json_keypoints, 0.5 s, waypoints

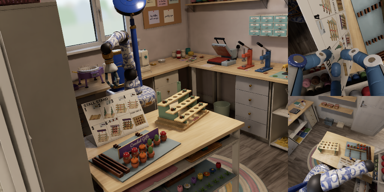R 345 -314 1146, 11 3 -99, 70 -71 6, 19, tips 0 -17 146, 15 9 147, -15 9 146. Base. Camera 1930 -1101 1661, -79 51 -33, 57 82 -10
{"arm": {"points": [331.9, -317.7, 1265.5, 331.6, -300.1, 1145.2, 358.8, -327.6, 1147.4], "thumb": [0.0, -17.4, 146.3], "index": [14.9, 8.8, 146.5], "middle": [-15.1, 8.7, 146.3]}, "base": [0.0, 0.0, 0.000]}

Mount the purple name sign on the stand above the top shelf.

{"arm": {"points": [332.6, -319.8, 1264.7, 332.0, -301.8, 1144.4, 359.7, -329.9, 1146.6], "thumb": [0.0, -17.6, 146.4], "index": [15.1, 9.1, 146.6], "middle": [-15.8, 8.9, 146.5]}, "base": [13.8, -58.2, -0.002]}
